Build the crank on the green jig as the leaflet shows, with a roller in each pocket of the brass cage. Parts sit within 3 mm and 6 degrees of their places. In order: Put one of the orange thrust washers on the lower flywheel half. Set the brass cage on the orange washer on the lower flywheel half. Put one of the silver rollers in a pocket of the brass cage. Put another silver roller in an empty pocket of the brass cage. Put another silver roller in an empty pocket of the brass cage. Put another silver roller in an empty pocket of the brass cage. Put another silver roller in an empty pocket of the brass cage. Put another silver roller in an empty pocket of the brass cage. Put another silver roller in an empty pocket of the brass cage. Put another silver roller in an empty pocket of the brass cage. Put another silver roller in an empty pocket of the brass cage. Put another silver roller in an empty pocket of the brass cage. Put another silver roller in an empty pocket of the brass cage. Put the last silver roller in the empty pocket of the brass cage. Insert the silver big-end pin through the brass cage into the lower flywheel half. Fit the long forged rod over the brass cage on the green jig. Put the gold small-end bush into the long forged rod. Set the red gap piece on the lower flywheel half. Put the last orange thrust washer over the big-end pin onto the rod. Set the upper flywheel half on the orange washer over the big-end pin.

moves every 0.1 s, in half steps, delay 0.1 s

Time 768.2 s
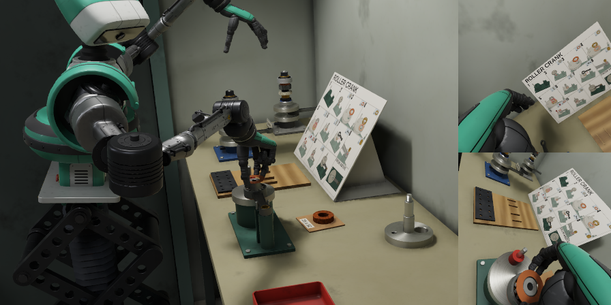C519 R507628589501600501553498585048t514510624i523572625m506573625r490542558l478541552e453581494 L509567704500600500401500486096t515512623i521394624m504394625r487393622l472396602e425564740

R500502500
hold
hold
R500502500
hold
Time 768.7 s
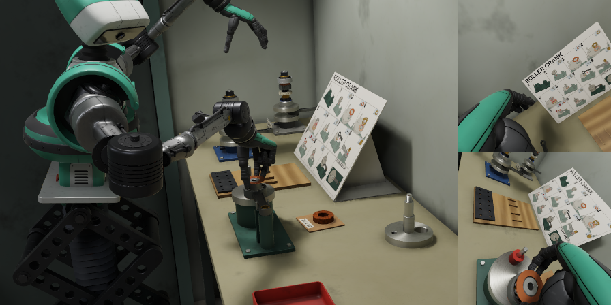C519 R507629589501600501553498585048t514510625i523572625m506573625r490542558l478541552e453581494 L509567704500600500401500486096t515512623i521394624m504394625r487393622l472396602e425564740

hold
hold
hold
R500500500
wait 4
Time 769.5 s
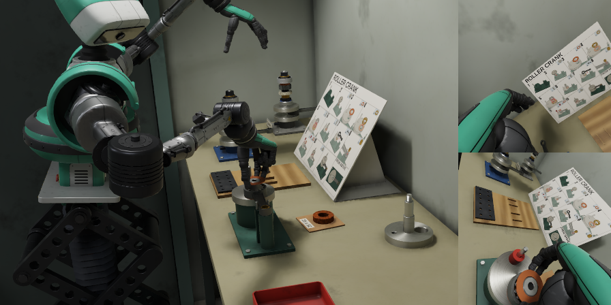C519 R507629589501600501553498585048t514510625i523572625m506573625r490542558l478541552e453582494 L509567704500600500401500486096t515512623i521394624m504394625r487393622l472396602e425564740

R498500501
hold
hold
R500500500
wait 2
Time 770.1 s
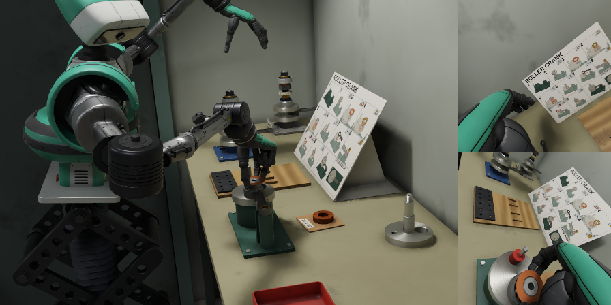C519 R507629589501600501553498585048t514510625i523572625m506573625r490542558l478541552e453582494 L509567704500600500401500486096t515512623i521394624m504394625r487393622l472396602e425564740

R499502498
hold
hold
hold
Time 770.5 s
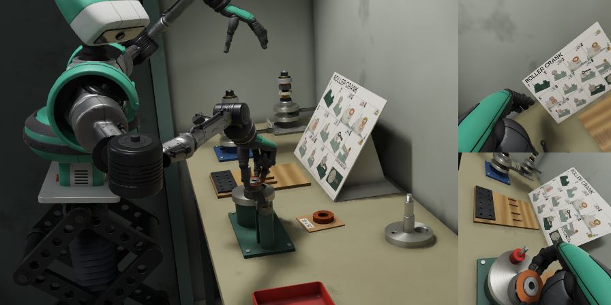C519 R507629589501600501553498585048t514510625i523572625m506573625r490542558l478541552e453582494 L509567704500600500401500486096t515512623i521394624m504394625r487393622l472396602e425564740

Rt500504500i500498500m500498500
Rt500501500i500500501m500499500
Rt500499500i500501500m500501500
Rt500498500i500502500m500502500
Rt500498500i500502499m500502500
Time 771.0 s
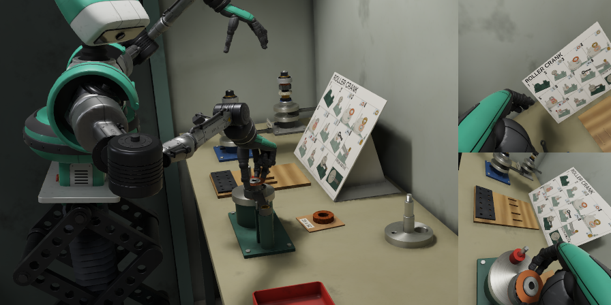C519 R507629589501600501553498585051t514508625i524574626m506574626r490542558l478541552e453582494 L509567704500600500401500486096t515512623i521394624m504394625r487393622l472396602e425564740

Rt500497500i500503500m500503500
Rt500495500i500511500m500511500r500500502l500499502
Rt501497500r500500504l501498503
Rt501500500r500499503l500499505
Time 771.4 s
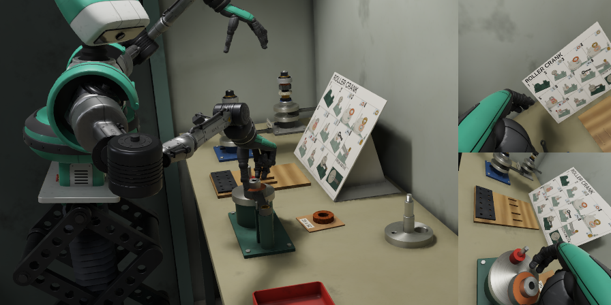C519 R507629589501600501553498585064t514504625i524583626m506583626r490542559l478540554e453582494 L509567704500600500401500486096t515512623i521394624m504394625r487393622l472396602e425564740

Rt501503500r500500502
Rt500503500r500500502l500500503
Rr500500502
Rr500500502l501500502
Rr500500502
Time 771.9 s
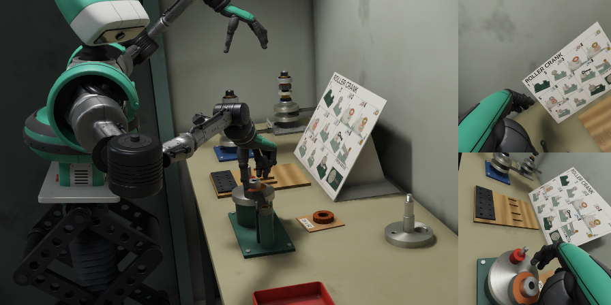C519 R507629589501600501553498585063t515507625i524585626m506586626r490541563l478539559e453582494 L509567704500600500401500486096t515512623i521394624m504394625r487393622l472396602e425564740

R500494500r500500502
R500488500
R498486501
Rr500499501
hold
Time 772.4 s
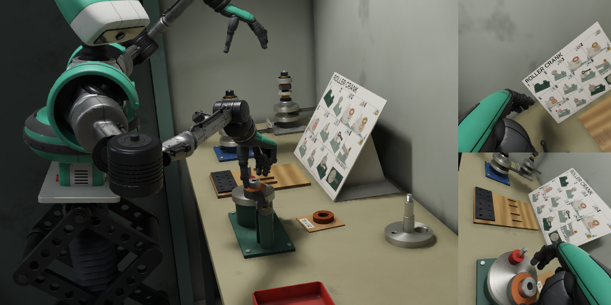C519 R507628589501600501553498585063t515507625i524585626m506586626r490541565l479539559e453581494 L509567704500600500401500486096t515512623i521394624m504394625r487393622l472396602e425564740

hold
R510488480500502500500t500502500i500498500m500497500
R524478459500506500500t500508500i500492500m500491500
R553480441500514500500t500511500i500488500m500488500
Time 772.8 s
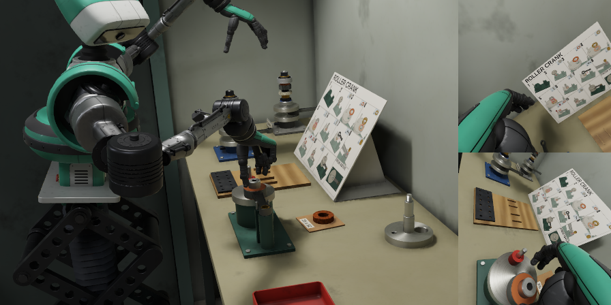C519 R508626587501600501554498584061t515508625i524584626m506584626r490540566l479539559e451579493 L510567705500600500401500486096t515512623i521394624m504394625r487393622l472396602e425564740

R576492438500520500500t500511500i500494500m500495500
R598498441498524501500t500503500i500495500m500495500
R609502451498524501500t500503500e532512515
R613504460500524500500t500501500e543516522
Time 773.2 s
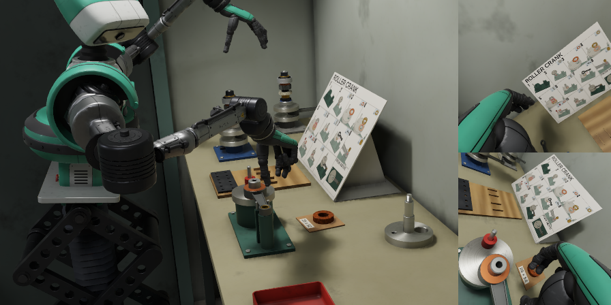C519 R524624575500600501565499576042t515518625i524575626m506575626r490540566l479539559e453580494 L509567704500600500401500486096t515512623i521394624m504394625r487393622l472396602e425564740

R614504467500526500500t500507499i500496499m500496499r500500498l500500498e552518531
R616506473499526498500t500501500i500499500m500499500r500500501l500499500
R618506476497524500500m500501500r500500501
R620508478497524500500t500498500i500502500m500502500l500500501
